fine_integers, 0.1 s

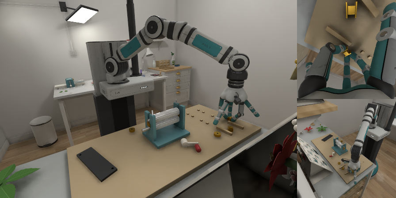R 649 326 37, -1 0 -100, -96 28 0, 15, tips 0 -17 147, 109 -35 133, 8 13 145, -7 13 146, -109 -36 132. Base. Camera 1000 -302 373, -82 46 -34, 50 86 -6
64871,32589,3698,18821,-25080,-28,1546,0,-1681,14656,10863,-3520,13301,833,1322,14545,-743,1276,14619,-10950,-3564,13232,0,0,0

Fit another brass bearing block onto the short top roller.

64846,32584,4472,18852,-25124,-14,46,0,96,13570,10284,-3327,13778,255,134,13853,-127,0,13815,-10298,-3361,13782,3,-8,0
